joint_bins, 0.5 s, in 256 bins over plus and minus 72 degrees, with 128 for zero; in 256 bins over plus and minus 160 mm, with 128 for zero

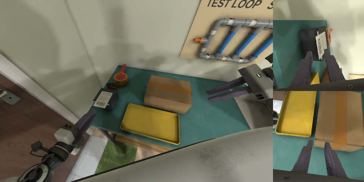R joints 69 117 -75 117 -51 67 -68, 308 -417 998, 29 49 -82, 86 -51 0, 30. L joints 39 71 -98 137 -50 -48 14, 407 151 896, 85 -44 -31, 27 -14 95, 30. Torso joints 373. Base. Head -14 50. Camera 145 -19 1338, 62 -16 -77, -24 -97 0

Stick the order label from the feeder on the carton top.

128 128 128 128 128 128 128 59 133 115 132 116 140 130 123 60 128 128 128 128 128 128
